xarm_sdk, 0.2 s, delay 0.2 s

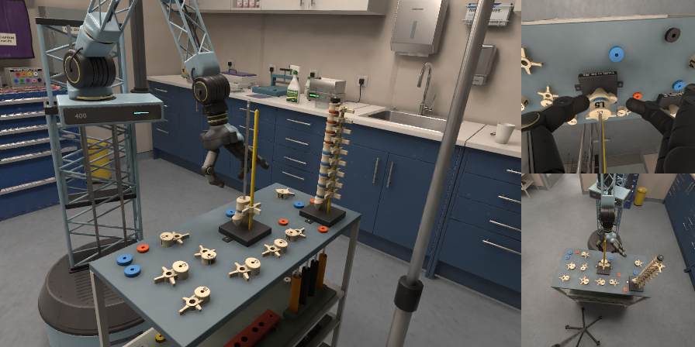R 634 304 143, 22 16 -96, -25 96 10, 55, tips 0 -40 163, 30 119 162, 0 38 166, -30 123 159. Camera 1521 -140 557, -79 49 -36, 50 86 6
arm.set_servo_cartesian([633.9, 304.3, 142.8, 174.1, 14.4, -167.0])
arm.set_gripper_position(306)
arm.move_thumb(0.0, -40.2, 162.8)
arm.move_index(30.3, 119.3, 161.8)
arm.move_middle(0.0, 37.9, 165.6)
arm.move_ring(-30.3, 123.1, 158.5)

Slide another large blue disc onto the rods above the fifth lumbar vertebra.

arm.set_servo_cartesian([600.7, 323.3, 100.8, 178.8, -0.2, -178.0])
arm.set_gripper_position(307)
arm.move_thumb(0.0, -40.6, 163.0)
arm.move_index(30.3, 125.3, 157.0)
arm.move_middle(0.0, 38.4, 164.9)
arm.move_ring(-30.3, 124.8, 156.8)
